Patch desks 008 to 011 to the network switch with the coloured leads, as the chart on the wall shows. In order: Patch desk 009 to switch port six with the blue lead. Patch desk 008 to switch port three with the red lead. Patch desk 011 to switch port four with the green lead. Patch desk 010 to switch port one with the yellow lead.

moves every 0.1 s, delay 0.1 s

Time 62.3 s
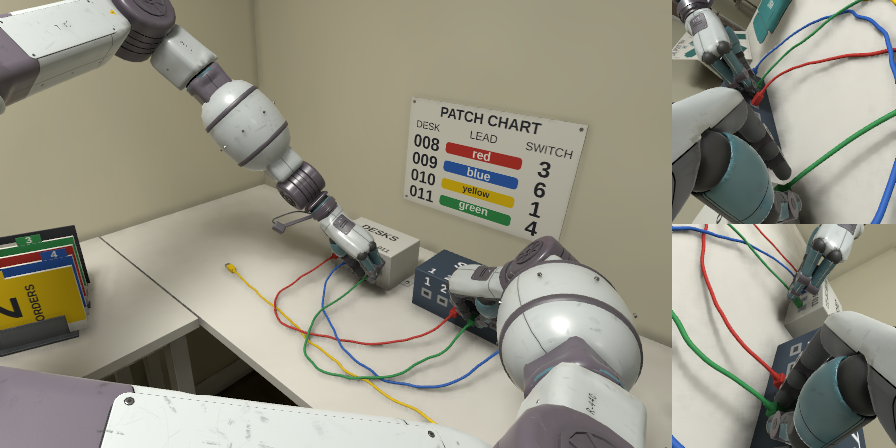C527 R568641428523590536432489572000t523543653i525571655m509555579e533577291 L517641469535590525429509570003t522458653i524424655m508446593e406510477

Lt500496500i500504500
Li500505500
Lt499496500
Li500504500
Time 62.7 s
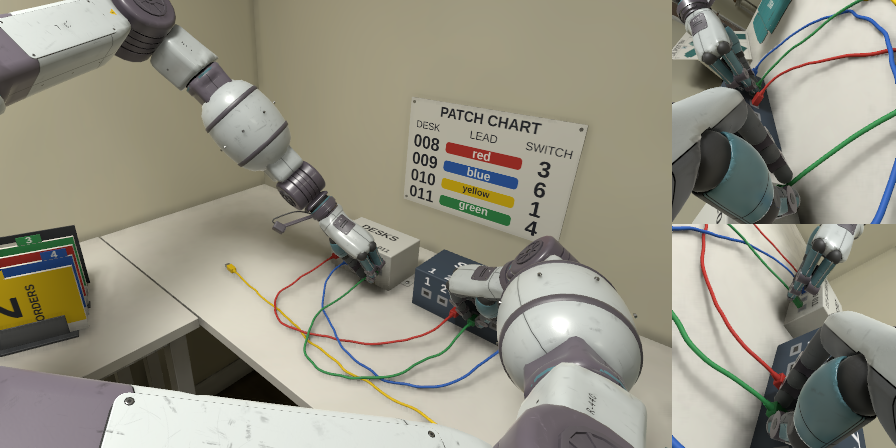C527 R568641428523590536432489572000t523543653i525571655m509555579e533577291 L517641469535590525429509570000t522454653i524428655m508446593e406510477

Lt500496500i501505500
Lt500498499i500503499
Lt500493498i501508498m501500497
Lt500491497i501509497m501501496
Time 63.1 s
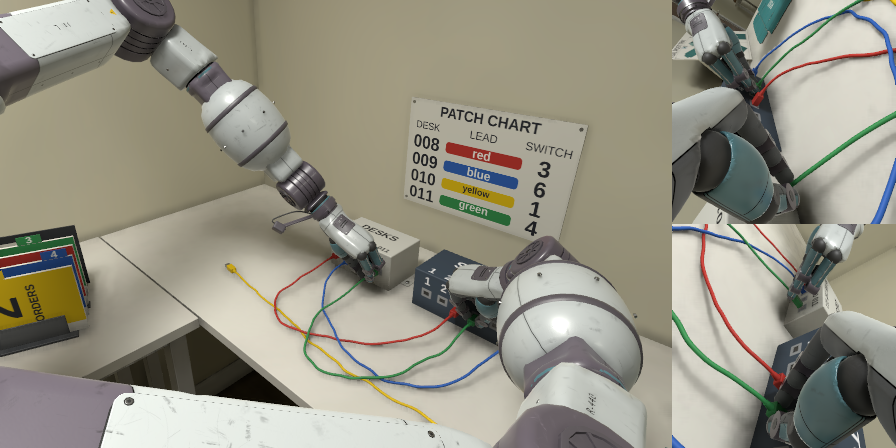C527 R568641428523590536432489572000t523543653i525571655m509555579e533577291 L517641469535590525429509570000t522453653i524430655m508446592e406510477

L502500502m500500496
L504498503t500493498i501507498m500500496
L507498506t500492498m500500496
L511499510t500491497i501508497m500500496
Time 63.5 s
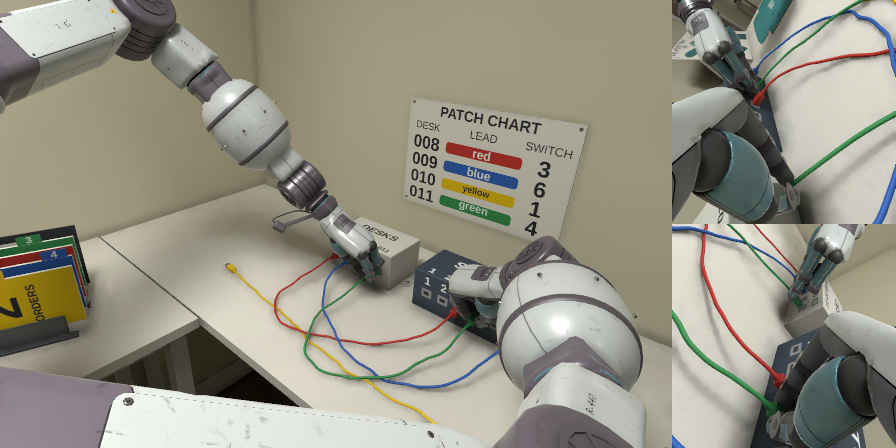C527 R568641428523590536432489572000t522543653i525571655m509555579e533577291 L518640469535591524429509570000t524453653i525431655m509446586e407509476

L513500514501500499500t499489497i502509497m500500496
Rt505528489i505473488m500501499 L515500517t498488496i502511496m500500496
Rt504522493i503479492 L512501515t496487496i501512496m500500496
Rt503515496i502486496m500501498 L510502512t496486495i501513495m500499497
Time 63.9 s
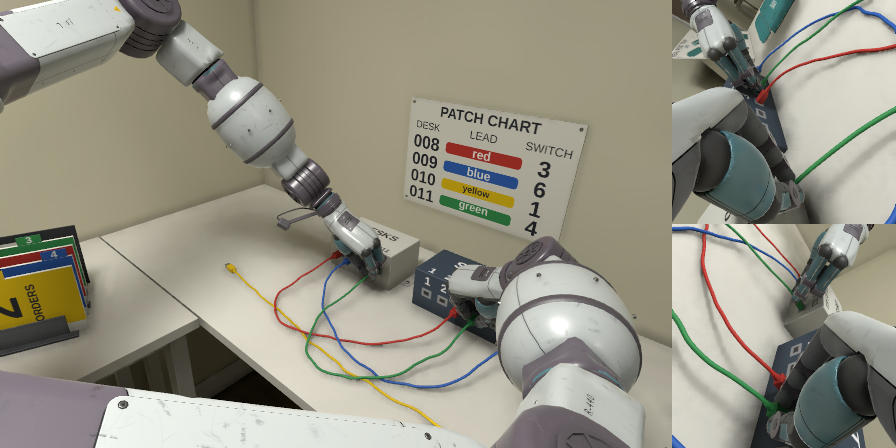C527 R568641428524590536432489572001t522542653i524571655m509556578e532577292 L519640470535591524429509570000t528453654i526432655m509446581e411508475

Rt504518495i503483494m500500499 L505502508
Rt504521493i504479492 L500502503m500498498
Rt503515496i502485495 L498502500t495490497i500508497m500499500
Rt503518494i503482493m500500501 Lt495493498i500505498m500500502
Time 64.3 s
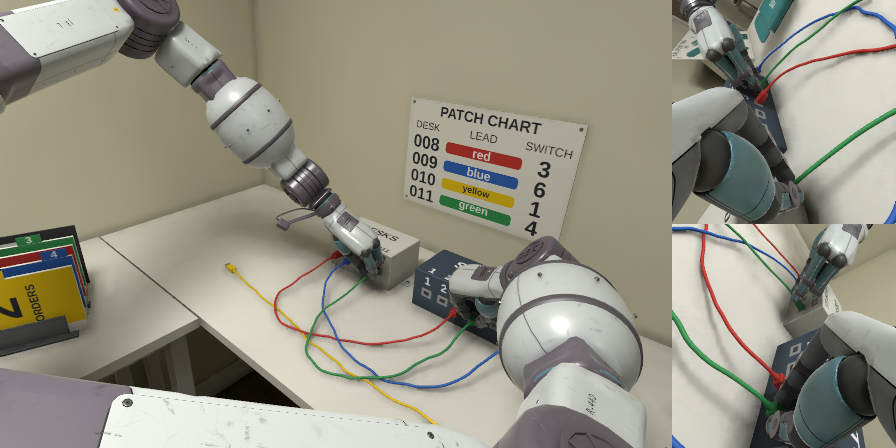C527 R568640428523590536432489572001t523542654i525571655m509556577e533577291 L519640470535590525429509570000t526453653i525432655m509444579e408509476

Rt503521493i503479492 Lm500501504
Rt503524491i504477490 Lm500501504
Rt504527490i505474489
Rt505531487i506470486 L501501501t497495498i501505498m500500503
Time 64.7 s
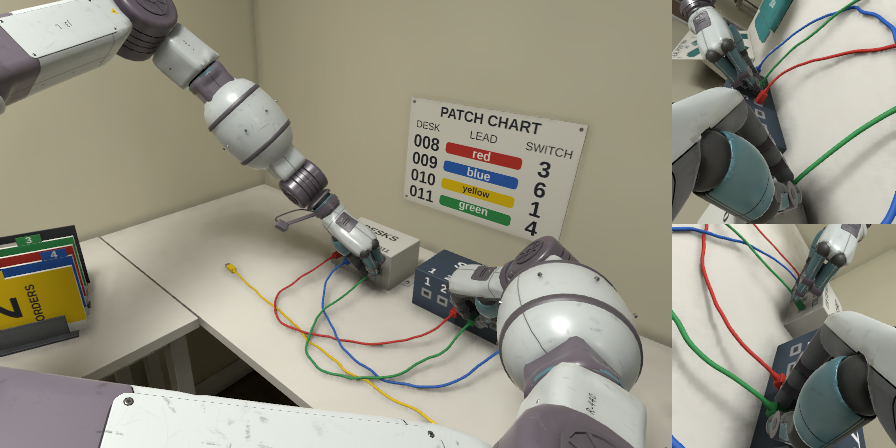C527 R568641428523590536432489572001t523543653i524571655m509556578e533577291 L519640470536590525429509570000t525453653i524431655m509445583e407509477

Rt505531488 Lt497501499i500500499
Lt497507500i499493500m500499505
Lt497509500i499491500m500500503
L501500501t497509500i499491500m500500503
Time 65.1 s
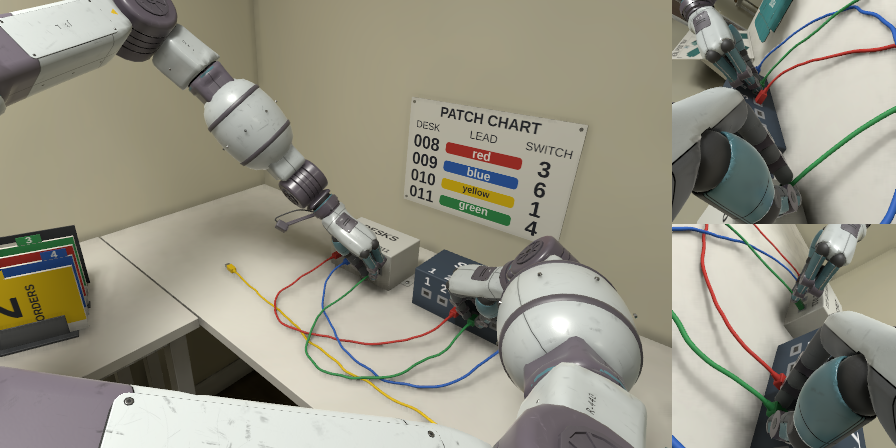C527 R568641428523590536432489572001t523543653i524571655m509556578e533577291 L519640470536590525429509570003t522458653i524425654m509445588e407510477

Lt499505500i499496500m500500503
Lt500502500
Lm500500503
Lt500499500
hold
L501498500
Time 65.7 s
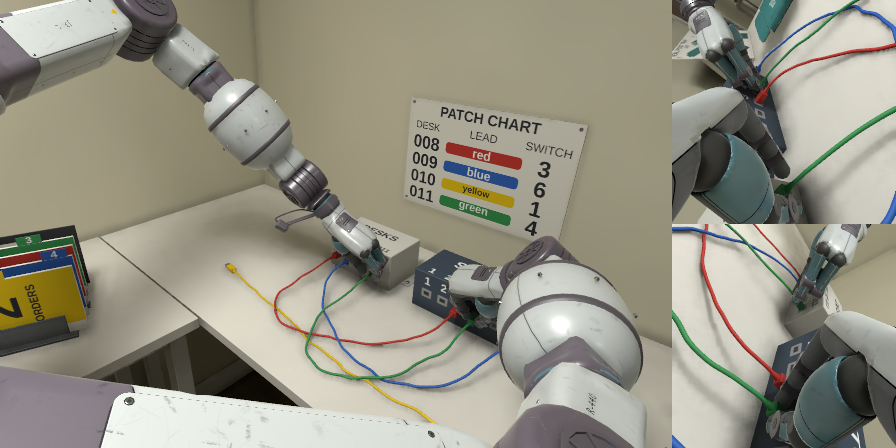C527 R568641428523590536432489572001t523543653i524571655m509556578e533577291 L519640470536590525429509570009t521463653i523421655m509445592e407510477

L500494499
L499488499
L497482498
L497481497
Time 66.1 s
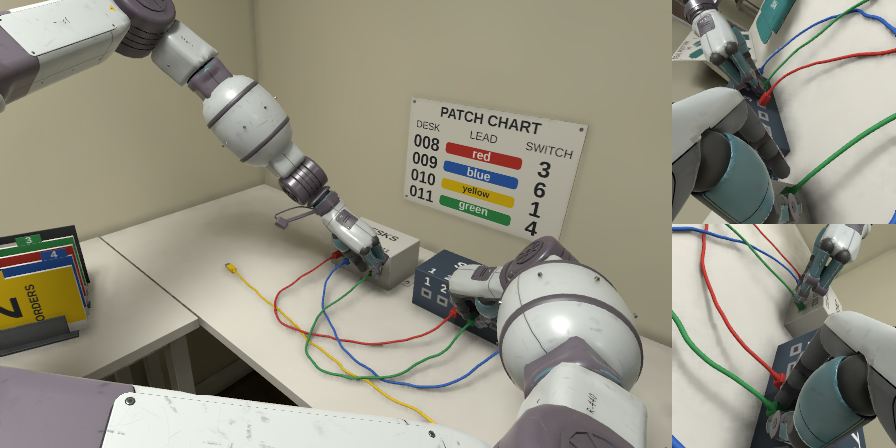C527 R568641428523590536432489572001t523543653i524571655m509556578e533577291 L518636469536590525429509570009t521462653i523421655m509445592e405505476

L498484498
L499491499
L500497500
hold
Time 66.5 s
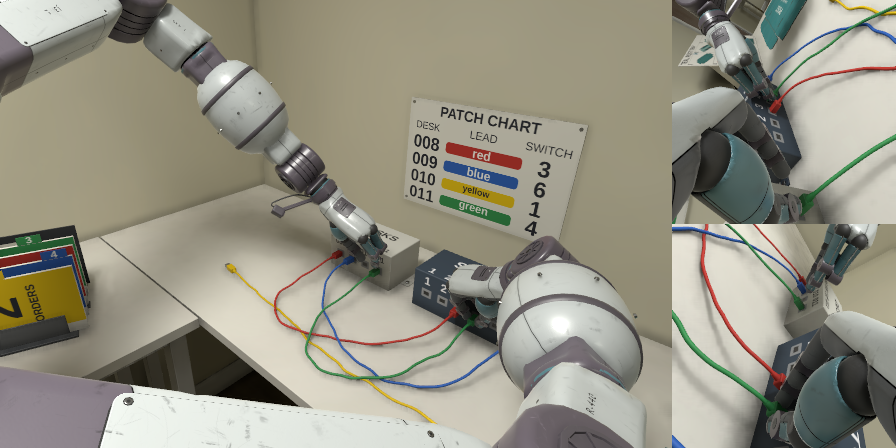C527 R568641428523590536432489572001t523543653i524571655m509556578e533577291 L517630468536590525429509570009t521462653i523421655m509445592e404501475

hold
hold
R501502501t502516495i503484495 L498500501500499501500t500504500i500497500
Rt501500500i500499500 L495499502500497501500
R501500500t500499500i500501500 L491498503500495500500
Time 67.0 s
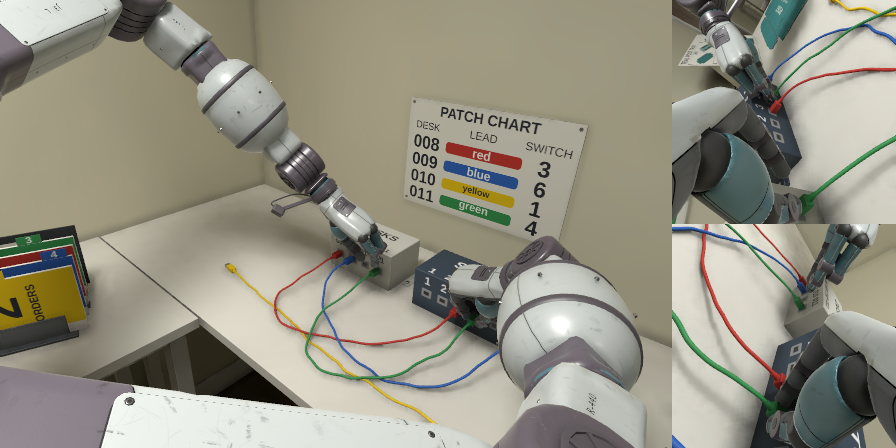C527 R568641428523590536432489572001t523543653i524572655m509556578e533577291 L517630469535590526428508569011t521464653i523420654m509445592e403500475

R500498499 L485498504500493500500
R499493498t500500499i500500499 L479497505500490500500
R497487496500502500500t500499500 L476495505500489500500
R495482491500505500500t500495500i499504500m500500501 L472494505499488500500
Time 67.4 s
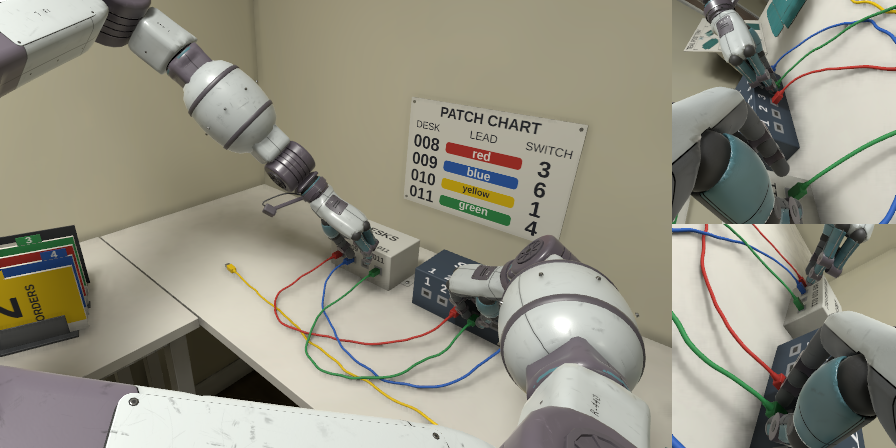C527 R568639427523590536432489572003t523541653i524573655m509556578e534575289 L510629471531590530420508560014t521466653i523418655m509445592e387507481

R493482486499508500500t499496500i499506500m500501504 L471494505500487500500
R493483482499512500500t499498500m500499506e510481469 L471496505500486501500
R492486480499515500500i500502500m500498510e510478467 L471497507500486501500
R493488478500517500500m500499506e509477467 L472497507500486500500e462516499
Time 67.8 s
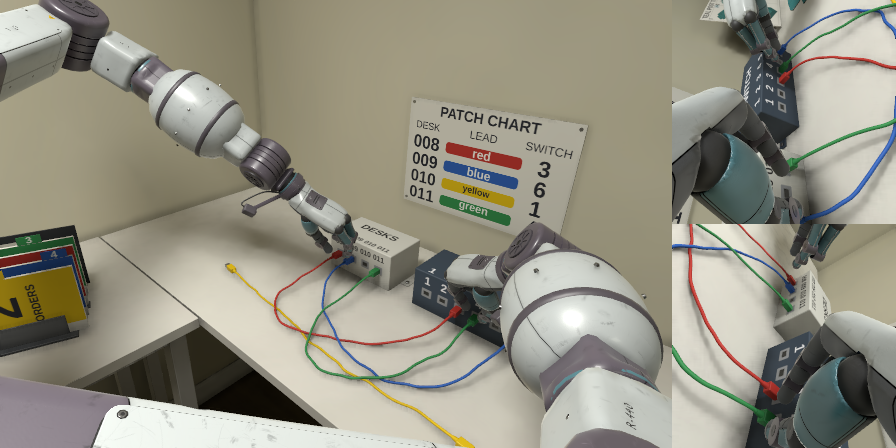C527 R565631421529591531443490582010t522537653i523579655m509556583e537568276 L497627474524591535410507543014t521466653i523418655m509445592e364519484

R492490477500517501500e507478469 L472499507500486500500e470506497
R491491476500518501500m500500503e505482472 L472499506500487500500e476501497
R492493476499518500500m500500503 L472500506500487501500e476504496
R491497476499518500500 L472501506500486501500e474509496
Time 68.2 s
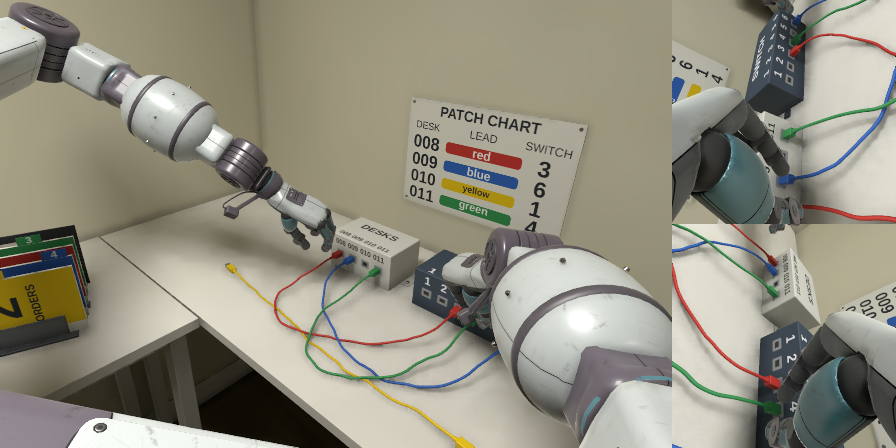C527 R562627411536591522467490594009t522537653i523579655m509555590e539560264 L485626477517591539403508524014t521466653i523418655m509445592e352522482

R491497477499518500500m499500502 L472500507501486501500e474511495
R491502475499518501500 L471502506501486501500e477505496
R493498476500519500500m500499502 L472499507500486500500e477502495
R492504474499519500500 L471501507500486501500
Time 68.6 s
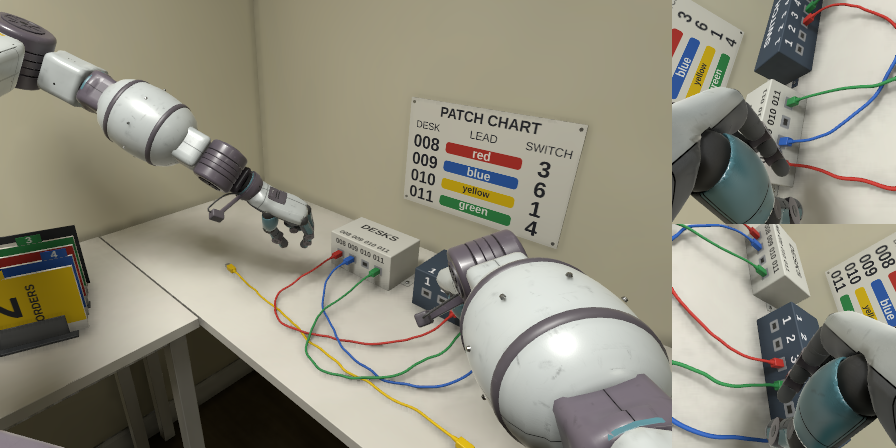C527 R558625400540591511492491599009t522537653i524579655m508555592e537566255 L472626481508591541400507504014t521466653i523418655m509445592e342525481

R494496476499519499500e494508487 L473497508501486501500
R492499475498519500500e494506490 L472500507501486501500
R491502475498518500500 L471503507500487501500
R492505475498518500500 L472506506500487501500
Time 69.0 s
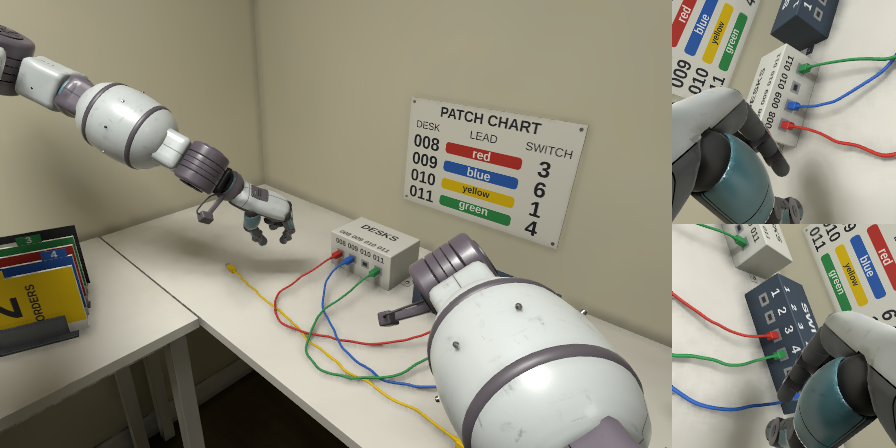C527 R555625389541591499520492598009t522537653i524579655m509554593e535569249 L460626484499591542402507483014t521466653i523418655m509445592e331529478

R493504476499519499500 L474506507500486501500
R493507477499519500500 L474508506500486501500
R493510478498519500500 L474510507501486501500
R493513479498518500500e497510504 L475512507501487501500
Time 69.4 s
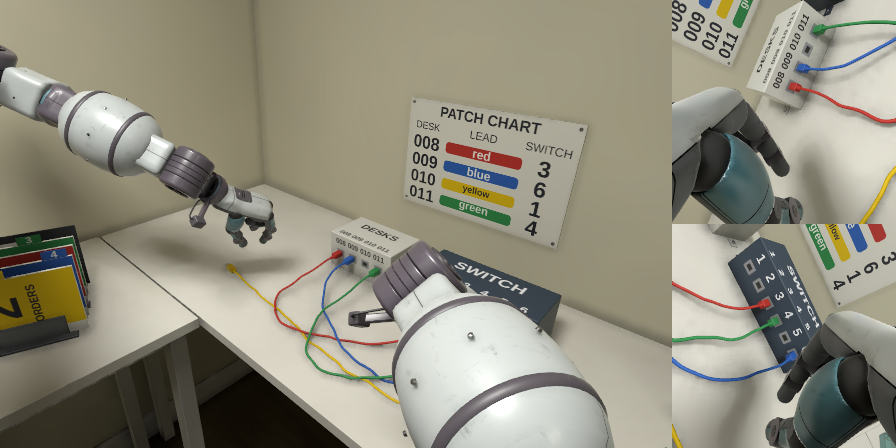C527 R551627378539591487545493589009t522537653i524579655m509554593e532575247 L448629487490591541407506463014t521466653i523418655m509445592e325533475

R494515480498518500500 L477512506500488501500
R495514482498516500500 L481510505500489501500
R495513484498514500500 L485508504500491501500
R497510488498510500500 L490506503501494501500
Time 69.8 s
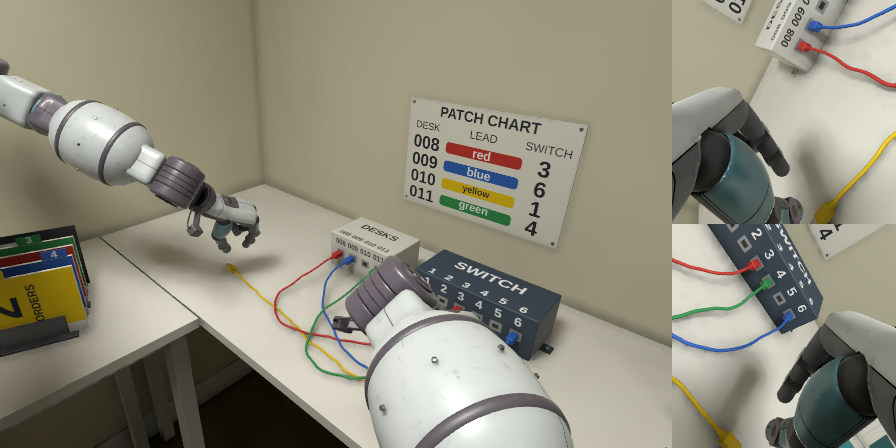C527 R548632369535591477566494575009t522537653i524579655m509554593e531579248 L438634490482591538415505448014t521466653i523418655m509445592e322535474

R498507493498507500500 L493504502501496501500
hold
L499501500
hold
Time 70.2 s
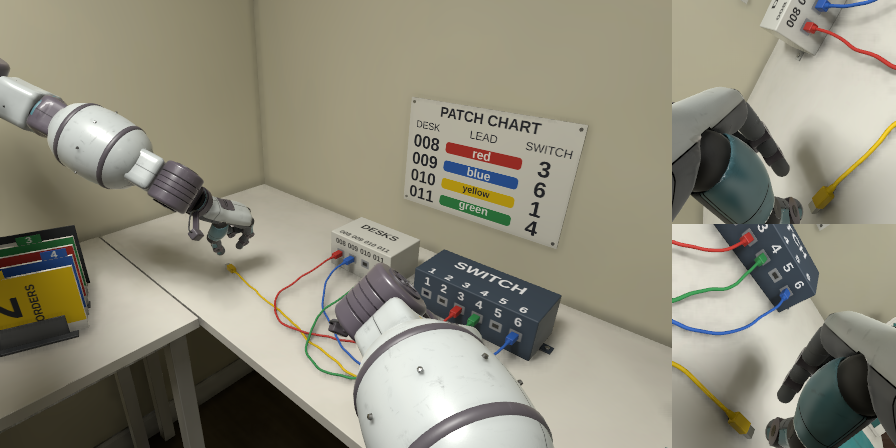C527 R547635366532591473572495569009t522537653i524579655m509554593e530581249 L436635490480590538417505444014t521466653i523418655m509445592e322535474

hold
hold
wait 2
L499499499
hold
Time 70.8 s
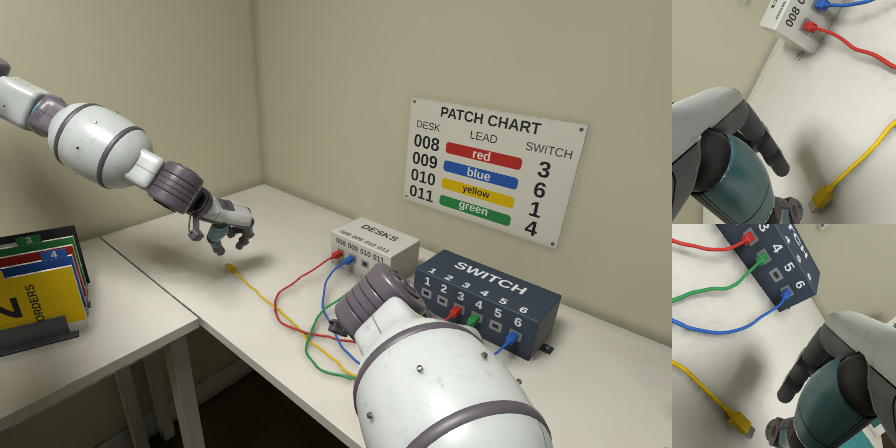C527 R547635366532590472572495569009t522537653i524579655m509554593e530581249 L436635490480590538417505444014t521466653i523418655m509445592e322535474

hold
hold
R500505499t500497500i500503500 L500505501
R500511499i499503500 L500510501500499500500
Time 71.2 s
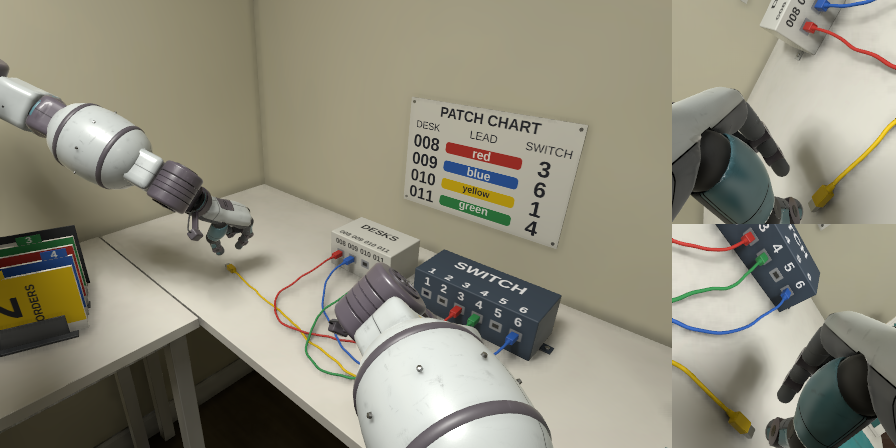C527 R547635366532590473572495569009t522537653i524579655m509554593e530581249 L436635490480590538417505444014t521466653i523418655m509445592e322535474

R499519499500501500500 L499517501
R499524500e496508501 L500521501500498500500
R499525500 L500523501e523489510
R500521500 L500520501e525488509
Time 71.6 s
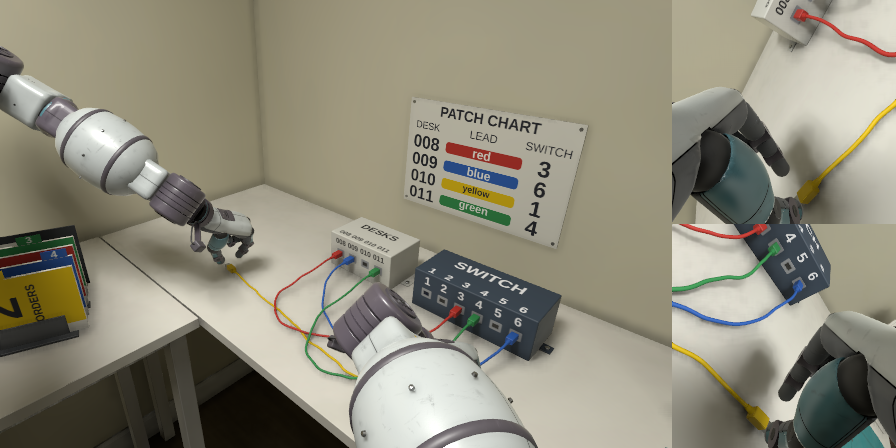C527 R547645366532590472573495568013t522535653i523581655m509554593e529584250 L435644491479590537419505442014t521466653i523418655m509445592e331532477

R499517500 L500515501500499500500e519491507
R499512500 L500511500e514495505
R500508499 L499507499e508497503
R500504499 L500504500
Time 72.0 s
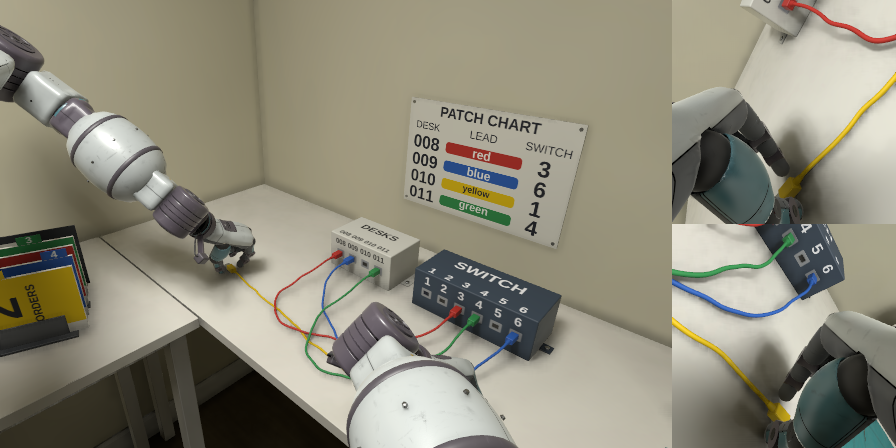C527 R547650366532590472573495569013t521535653i523581655m509554593e528587250 L435649491479590537419505441014t521466653i523418655m509445592e337529480

hold
Rt501499500
Rt501498500 L500501501
hold
Rt501500501i500497500 Lt501498500
R501502500t501503501i501494500 Lt501495500i500504500
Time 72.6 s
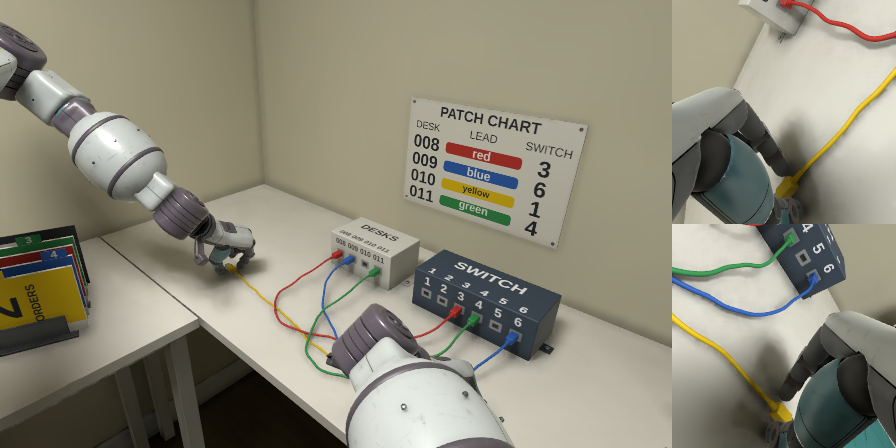C527 R546650366532591472573495569012t521535653i523581655m509554593e528587250 L435649491478590537419505441014t520466653i523418655m509445592e338529480

Ri501494500
Rt501505500i501494500 Lt501495500i500504500
Rt501507500i500494500 Lt501495500i500504500
Ri500494500 Li500504500
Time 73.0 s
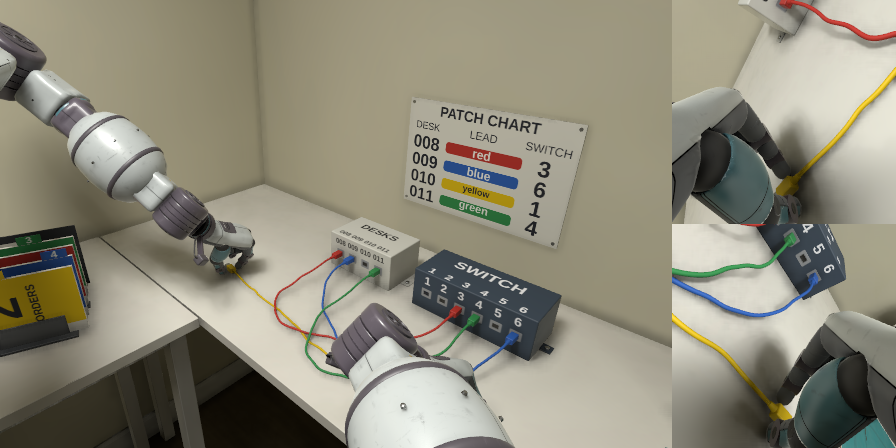C527 R546650366532591472573496569006t520537654i524574655m509554593e528587250 L435649491478590537419505441008t520462653i523422655m509445592e338529480

Rt502507500i501494500 Lt501495500i500504500
Rt502506498i501495498 Lt501495500i500504500
Rt503512496i502490496m500500497 Lt501495500i500504500
Rt503518494i503484494m500499496 Lt502496499i501503499
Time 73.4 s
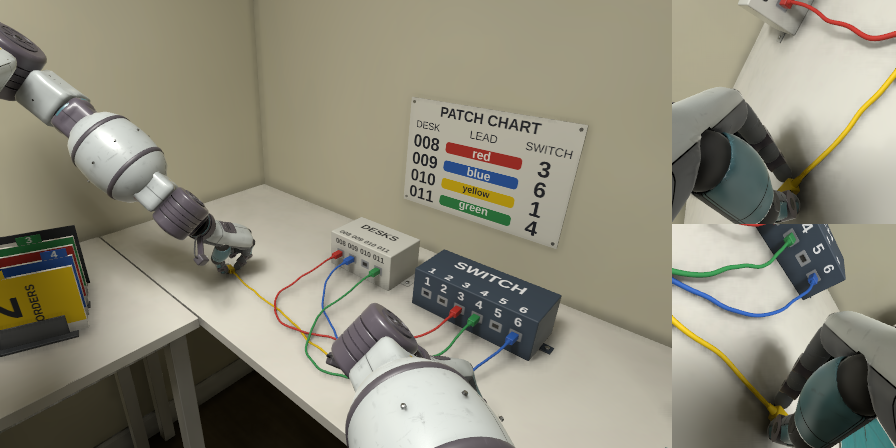C527 R546650366532590472573495569002t520540654i524571656m509554593e528587250 L435649491478590537419505441003t520459654i524426655m509445592e338529480

Ri503483494m500499496 Lt502490497i501509497m500501497
Rm500500496 Lt503484495i503514495m500501496
Rm500500496 Lt503484495i503515495
R500500499m500500496 L500499500t503483495i503516495m500500496
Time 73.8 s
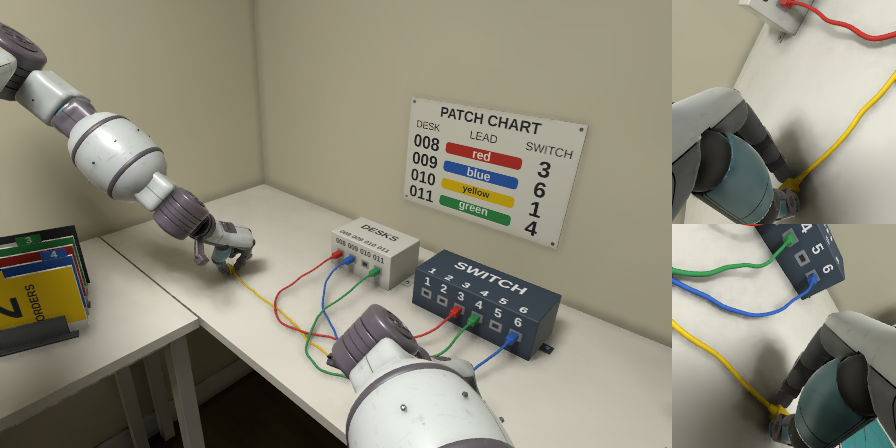C527 R547650366533590472573495569000t519542653i525571655m509554587e527587250 L435649491479590537419505441000t520457653i524427655m509446589e338529480

R500496500 L500496500m500500496
R500489502500498500500t504516495m500500496 L502490500500502500500t502486496i501514496m500500496
R499481505500495500500t503511497i501488496m500500496 L505484499500504499500t502492497i500509497m500500496
R498475509500491500500t503507498i500492497m500500496 L508479497500507500500t502493498i500507498m500500496
